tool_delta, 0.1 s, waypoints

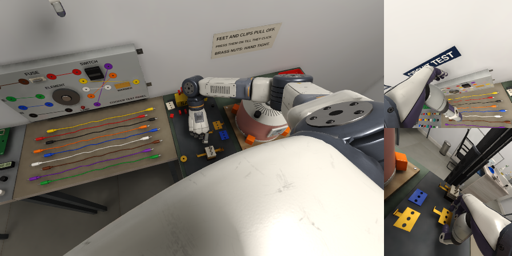R 43 714 375, 0 100 0, 19 0 -98, 22, tips 17 21 107, 17 73 107, 6 44 65, -10 40 58, -21 40 53. L -292 201 429, 0 100 0, 56 0 -83, 96, tips 15 12 123, 21 -106 124, 4 -106 125, -13 -107 122, -28 -104 102. Base. Head -34 60. Camera 1522, 0 87 50, 100 0 0

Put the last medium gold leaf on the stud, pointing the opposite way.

R501504479499500531484t501514495i502486495m500501498r500500499l500500500 L500501500 B500500500 E499499
